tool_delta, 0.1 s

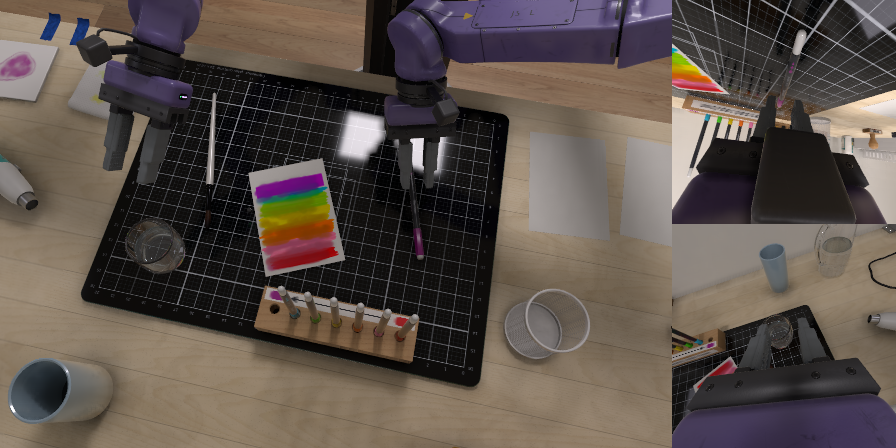R -276 566 286, -32 53 -79, -93 0 38, 39. L 110 682 322, 3 78 -62, 100 0 5, 24. Base. Camera 1499, -2 94 34, 100 2 0

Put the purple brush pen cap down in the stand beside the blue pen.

R500500500 L509500515500501500500
